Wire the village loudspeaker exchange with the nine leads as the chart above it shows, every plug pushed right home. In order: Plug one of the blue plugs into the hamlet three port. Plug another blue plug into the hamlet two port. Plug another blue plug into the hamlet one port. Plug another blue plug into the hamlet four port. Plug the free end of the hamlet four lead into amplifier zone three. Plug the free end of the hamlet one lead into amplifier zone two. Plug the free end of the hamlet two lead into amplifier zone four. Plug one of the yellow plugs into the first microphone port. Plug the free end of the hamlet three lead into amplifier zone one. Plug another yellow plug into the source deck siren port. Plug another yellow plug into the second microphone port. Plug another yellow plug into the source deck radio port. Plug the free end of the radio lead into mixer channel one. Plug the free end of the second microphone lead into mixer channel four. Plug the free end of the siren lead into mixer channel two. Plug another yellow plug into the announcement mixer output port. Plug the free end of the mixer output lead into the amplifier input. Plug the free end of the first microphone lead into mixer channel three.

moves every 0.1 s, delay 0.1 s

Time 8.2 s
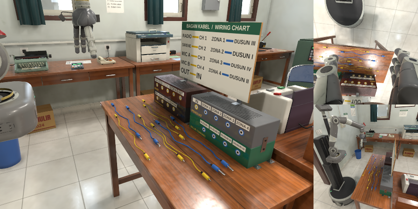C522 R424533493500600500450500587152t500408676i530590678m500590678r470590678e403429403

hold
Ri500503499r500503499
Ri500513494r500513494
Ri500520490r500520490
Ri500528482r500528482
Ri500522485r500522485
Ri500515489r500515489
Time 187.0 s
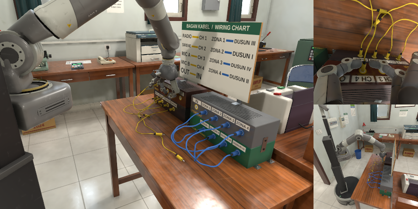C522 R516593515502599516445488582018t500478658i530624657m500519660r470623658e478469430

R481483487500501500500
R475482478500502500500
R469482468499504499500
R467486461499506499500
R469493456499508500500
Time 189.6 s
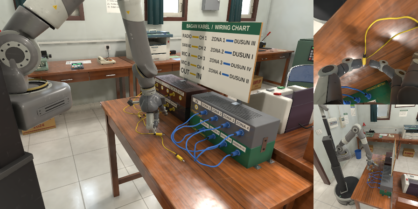C522 R500617462515599504521493597016t500479658i530625657m500519660r470623659e463456437

R500513499
R500509500
R500505500
hold
hold
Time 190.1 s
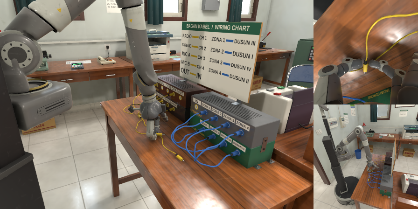C522 R500623462515599504522493597016t500479657i530625657m500519660r470623659e465461443

Rt500504501m500495500
hold
Rm500495500
Rt500504500m500495500
Rm500495500
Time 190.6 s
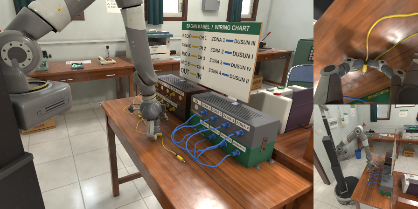C522 R500623462515599504522493597009t500483658i530625657m500515660r470623659e465461443

Rt500503500m500495500
R500501500t500501499i500499501m500496498r500501499
Rt500504497i500495504m500491495r500498501
Rt500508495i500493506m500486492r500494505
Ri500493506m500485492r500492507
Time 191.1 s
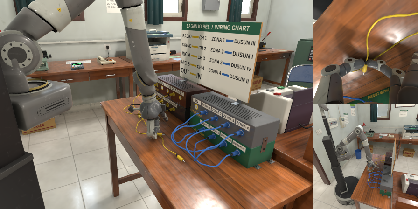C522 R500623462515599504522493597005t500485658i530624658m500513660r470622660e465461443

R499498499t500506497i500492506m500489494r500493505
R496495499t500503499i500492506m500493497r500494504
R493492499500499500500i500492506m500495498r500495503
R492492498i500492505r500493504
R489488498500498501500i500492505r500493504
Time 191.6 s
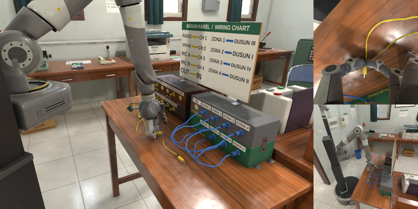C522 R499622462515599504522493597000t500486657i530612667m500509659r470610669e464459442

R482481499500496501500t500503499i500493504r500492504
R473474502501493502500t500504498i500493504m500494497r500493504
R464467508501489503500i500494503r500494503
R463466516501486503500t500505498i500495503m500492496r500494503
R465468528501484504500t500506497i500496502m500491495r500496501
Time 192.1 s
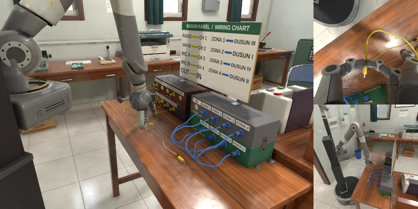C522 R486609463512599507511492599000t500486657i530601674m500509659r470600674e456448434

R472474540500484505500i500497501m500489494r500497501
R481480548500484506500t500507496m500488493
R488485554500485506500t500508496i500498500m500487492
R495486557501487505500i500498501
R501487558501488505500m500486492r500499500
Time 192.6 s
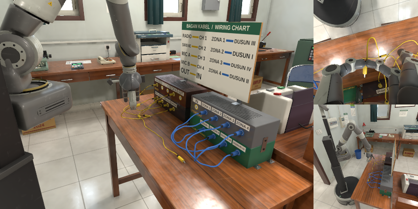C522 R473595488501600509479491597000t500487657i530596676m500509660r470595676e457446428

R506488557500490504500e523524514
R511489557500491504500e522526518
R514490556500492504500e519528523
R519494554501492503500
R526499551501493503500
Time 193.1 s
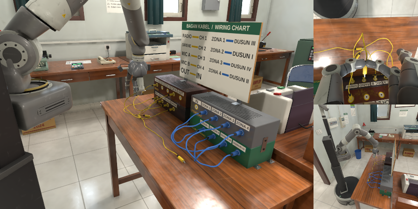C522 R477589516493599508464490593000t500487657i530595676m500509660r470594676e466458436

R531504544500495503500
R533510535500496502500
R529510525
R521508516501499500500
R512504509
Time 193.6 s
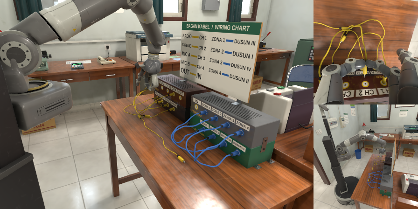C522 R494592539487599507455488589000t500487657i530595676m500509660r470594676e474480452

R506502504
hold
hold
R500500500
hold
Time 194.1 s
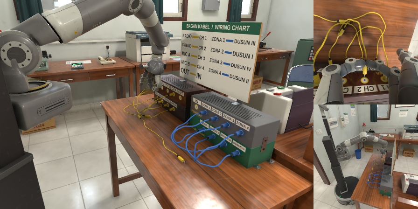C522 R496593541487599507455488588000t500487657i530595676m500509660r470594676e474481452

hold
R505501502498498502500
R509502504497497504500
R508503505498498503500
R506501503
R503499501
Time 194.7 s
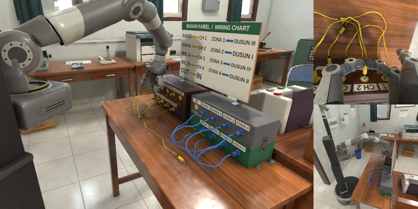C522 R499594542483598504453488587000t500487657i530595676m500509660r470594676e475487456

R503500501
R503499502502499497500
R502498502504498494500
R503496501506497490500
R504496502507496488500
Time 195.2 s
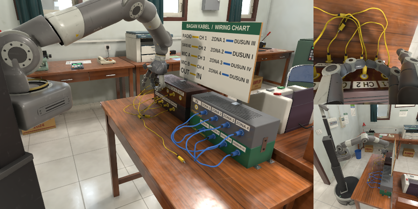C522 R500594543489599507450488586000t500487658i530595676m500509660r470594676e474483454

R505496503507497489500
R505496503505498492500t500510494
R507496504
R509496505502499498500
R510497505
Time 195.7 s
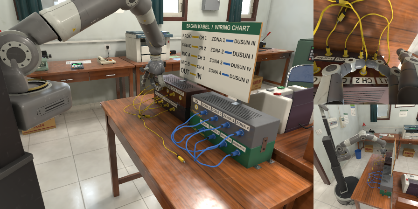C522 R502593544501599515445488583000t500486659i530595676m500509660r470594676e473478452

R509497505
hold
hold
R505497502
R502498500
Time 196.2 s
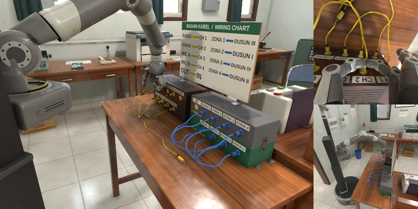C522 R502593544502599515445488583000t500486659i530595676m500509660r470594676e473478452

R501498500
hold
hold
Rt500509494i500503499m500488492r500503499
Rt500502497i500514492m500496496r500512494
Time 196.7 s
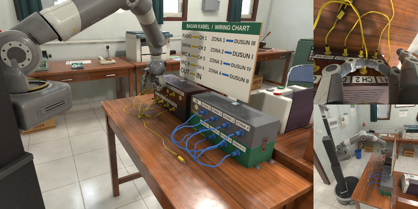C522 R502593544502599516445488582000t500486659i530595676m500509660r470595676e473477451

Rt500495499i500523486m500506499r500522488
Rt500493499m500510500r500521487
Rt500492499i500516489m500511501r500516489
Rt500493500i500510491m500507501r500512490
Rt500497500m500502500
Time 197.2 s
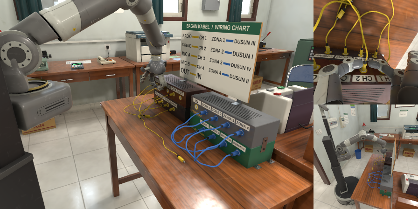C522 R503593544503599516445488582015t500480658i530620661m500518660r470618662e473477451

Rt500500501r500505496
R497497498t500501500i500505496e502499497
R492491496500499500500i500505496
R486486489500496500500t500501500
R476485481500491500500i500503497
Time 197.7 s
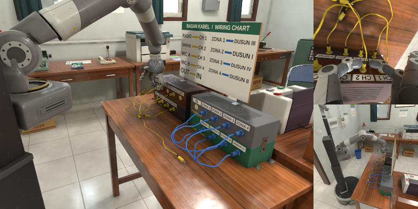C522 R500590543502599516443488582017t500479658i530623659m500519660r470625657e473475450

R471490472499486500500
R469498463499482499500
R469506458500479499500
R471512456500478500500
R474516455499478500500e505492473
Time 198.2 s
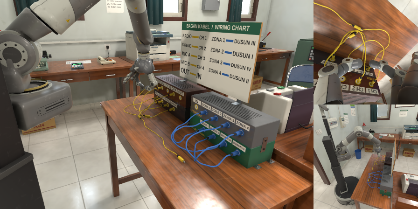C522 R484589524499599517420490559016t500479658i530625657m500519660r470625657e470462437

R476518455499477500500e506495474
R479520454499476500500e507498475
R485521454500475499500e509501476
R496523459500473499500
R509525465500472500500
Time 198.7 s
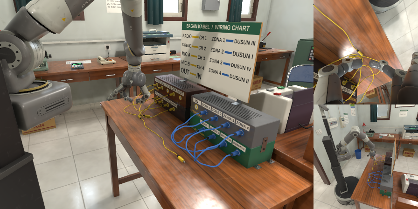C522 R473599499494599515402492517016t500479658i530625657m500519660r470625657e472459423

R520525474500475500500
R528522484500479499500
R526517491500484499500
R519511496500489500500
R511506498500494500500
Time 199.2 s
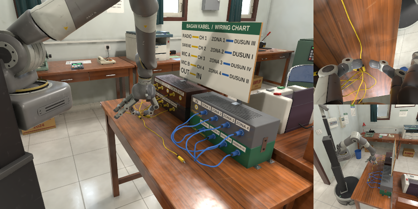C522 R485611489489599512404492474016t500479658i530625657m500519660r470625657e484472412

R505503499
R502501500500500499500
hold
hold
R501510500
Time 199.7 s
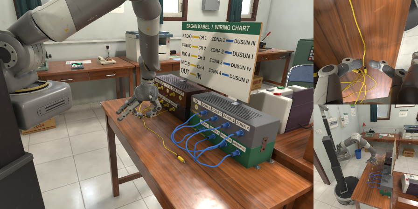C522 R486612488490599512404493472016t500479658i530625657m500519660r470625657e485473412

R501519500
R501519500
R500514500
R500512500
R500511501
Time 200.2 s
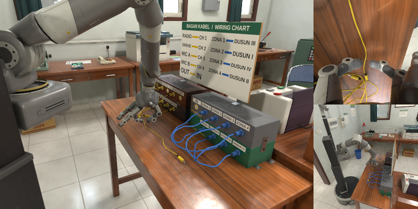C522 R487621488489599512404493472016t500479658i530625657m500519660r470625657e487479416

R500507500
R499503499
R494501496
R489500494
R483499491e497493498
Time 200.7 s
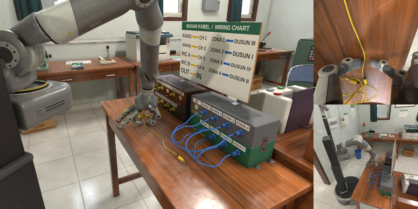C522 R484623487490599512404493472016t500479658i530625657m500519660r470625657e487479417

R479500488
R478500487
R477500487
R477500487
R477499487
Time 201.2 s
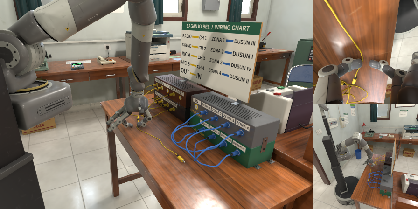C522 R473623481490599512404493473016t500479658i530625657m500519660r470625657e485474417

R480496488
R483492493
R491486507499505500500
R498481522500511500500
R501483534500515501500
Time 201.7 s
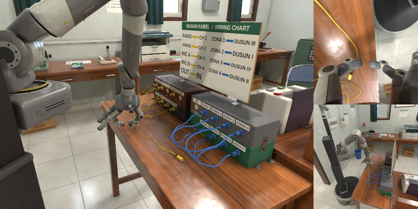C522 R465618480491599512403494478016t500479658i530625657m500519660r470625657e479466420

R500487538500517501500
R499491531500514500500
R499494520500509500500
R500496510500505500500
R501498504
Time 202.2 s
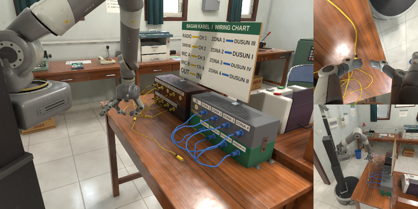C522 R465613495493599514400493502016t500479658i530625657m500519660r470625657e475464428

hold
hold
R500500500
hold
R502500500
R510500501
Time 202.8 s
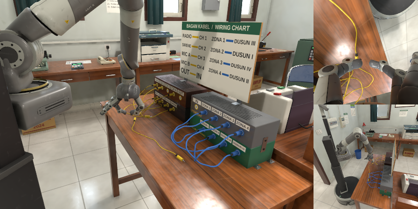C522 R466612496494599514400493503016t500479658i530625657m500519660r470625657e475464428

R518500503
R516500503
R511500502
R505500501
R502500500500499500500
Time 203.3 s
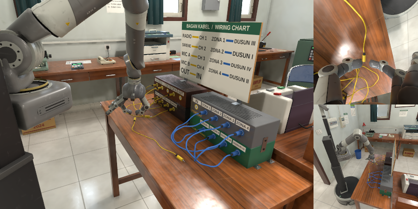C522 R472612497493599514400493503016t500479658i530625657m500519660r470625657e478467426

R501500500
hold
hold
R500511499e504508503
R500521499
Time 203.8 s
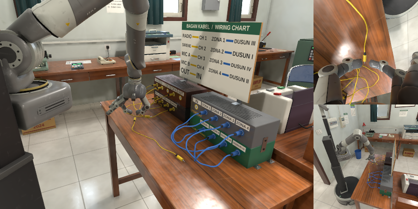C522 R473614497493599514400493502016t500479658i530625657m500519660r470625657e479469426

R500522500501500500500
R500517501
R500512500
R500509500
R500505500
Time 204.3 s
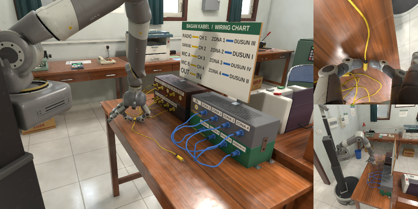C522 R473623497493599514400493502016t500479658i530625657m500519660r470625657e481473430

hold
R500501500
hold
Rt500499501
hold
Rt500503501m500496500
Rt500504501
Rm500495500
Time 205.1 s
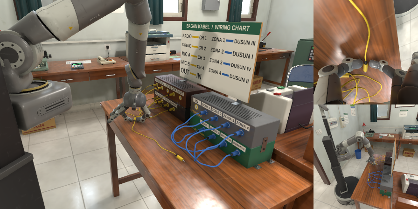C522 R473623497494599515400493502013t500481657i530625657m500517660r470625657e481474431

Rt500504500m500495500
Rt500503500m500495500
Rt500503500m500495500
Rt500503500m500495500
Rt500500499i500499501m500498499
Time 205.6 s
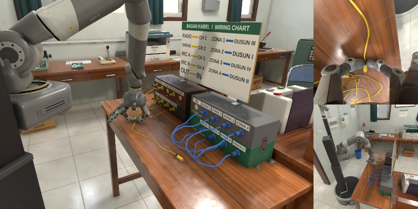C522 R473623497494599515400493502003t500485658i530625657m500512660r470625657e481474431

Rt500503497i500494505m500493495r500495505
Rt500506496i500493506m500488492r500493506
R499500499t500508496i500493506m500487492r500493506
R498496499t500506498i500492506m500491496r500492506
R497492499500501500500t500503499i500492506m500495498r500492506
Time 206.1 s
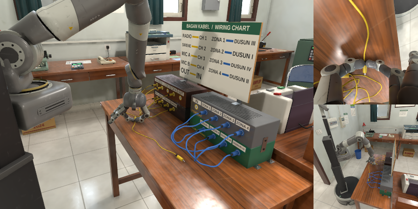C522 R473624497493599515400493502001t500485657i530619662m500510659r470619662e481474431

R496490500i500492506r500492506
R494487501499502500500i500492505r500492505
R485475504499505501500i500492505r500492505
R474462509498509501500i500492505r500492505
R469457515497512501500t500503498i500492505m500494496r500492504
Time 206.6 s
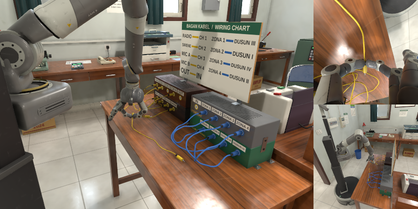C522 R469616498493599514400492506001t500486657i530607670m500510660r470607670e477468430

R469457521497514501500t500504498m500493496r500494503e476475504
R474455525497515502500t500505497i500497502m500491495
R483454526496516502500t500506497i500499500m500490494r500495502
R500455524496517503500t500507496m500489493
R519459518497518504500t500508495m500487492
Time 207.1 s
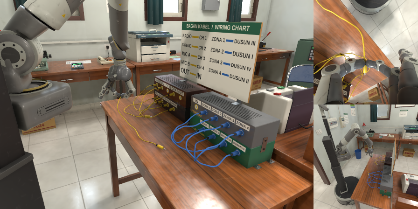C522 R454588510495599510407492537001t500486657i530599675m500510660r470598675e462452431

R540472504497518504500i500498501r500498501
R552488492497517503500t500508496i500497501
R556501485497516503500
R555507480498515503500t500506497i500497501m500489494
R554509477498514502500t500504499i500497501m500493497r500499501e519514484
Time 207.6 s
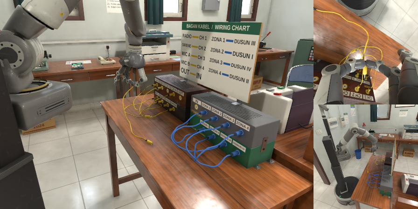C522 R475579509492599507423490563000t500487657i530596676m500509659r470595676e465453426

R552510476498514502500t500503499m500495498
R552513477499515502500r500499500
R551516480499514502500
R546519487499512502500
R539520495499510502500
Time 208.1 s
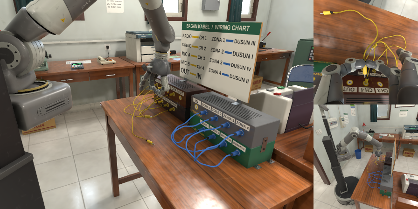C522 R504585497489599507444488582000t500487657i530594676m500509660r470593677e476462419

R527516501499507501500i500501500m500494497r500501500
R516511503500504500500t500504497m500492495
R508506502500502499500t500505497m500491495
R504502501500501499500i500499500m500493496
Rt500503498m500495497r500499500
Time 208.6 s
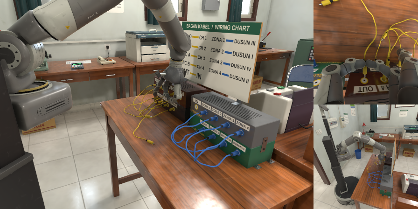C522 R518593496487599507454488588000t500487657i530595676m500509660r470595676e482472421

hold
hold
R505502502499499502500i500501500r500501500
R510504504498498505500
R509503505498498504500
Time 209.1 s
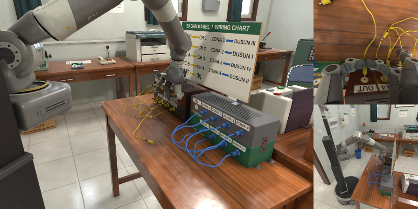C522 R519593496486599506454488588000t500487657i530594676m500509660r470594676e483473422

R505501503m500494497
R503499501m500495497
R503499501500500499500
R503499502502500497500
R502498502503500494500
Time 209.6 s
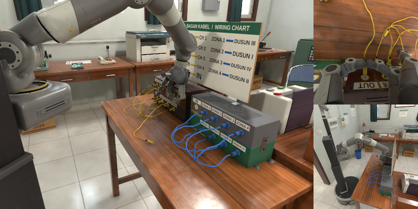C522 R522594498482598504453488587000t500487657i530595676m500509660r470595677e485477425

R502496502506498490500m500494497
R503496503507496488500t500505498m500492496
R505496504507496489500t500506497m500491495
R505497504505496492500t500507496m500490494
R507497504503498495500t500508495m500489493
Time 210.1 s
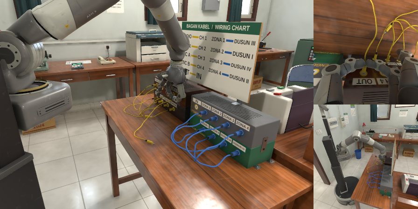C522 R523593499500599514447488584000t500486658i530595676m500509660r470595677e481469420

R509497505t500509494m500487492
R511497506
R509497505t500510494m500486492
hold
hold
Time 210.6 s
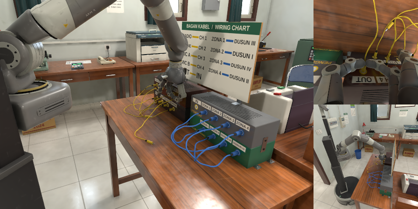C522 R524593500501599515446488583000t500486658i530595676m500509660r470595677e481469420

R505497503
R502498501e501499495
R502498501501499499500e502500495
R502498501
hold
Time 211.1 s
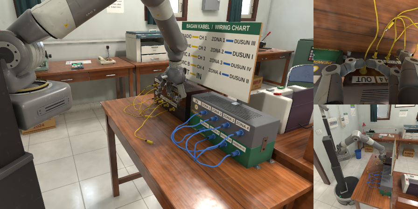C522 R524593500502599516445488583000t500486659i530595676m500509660r470595677e481469419

hold
Rt500505497m500493496
Rt500499500m500499500
Rt500498500m500501500
R502499501t500497500m500503500
Rt500496500m500505500
Rt500492499i500509496m500509500r500509496
Rt500492499i500517491m500508500r500517491
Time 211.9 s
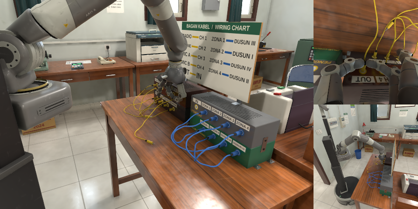C522 R524593500502599516445488583005t500484659i530595676m500512660r470595676e481469419

R502499500t500492500i500519489r500518489
Rt500499500i500515490r500514490
Rt500502500i500513490r500512491
R497497498i500511491r500512491
R491493495500501500500r500509493
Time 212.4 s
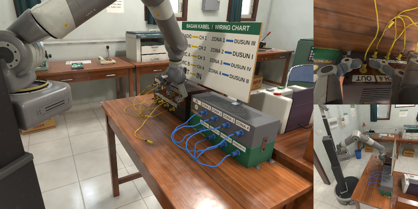C522 R524592500502599516445488583017t500478658i530620661m500519660r470620661e481468418

R485488492500502500500i500505496
R480487489500504500500
R473487482500507500500r500502498
R464488473499512500500
R460491466499517500500
